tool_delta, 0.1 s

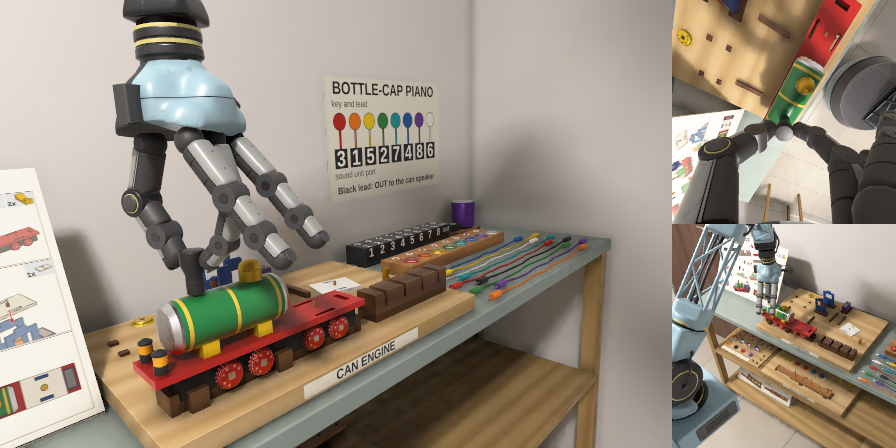R -149 99 437, 0 100 0, 93 0 -38, 19, tips 0 -22 176, 30 122 159, 0 21 178, -30 118 163. Camera 280, -1 19 98, 100 6 0

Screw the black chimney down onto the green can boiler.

R499500499500500506484t500517492i500492506m500472487r500494504
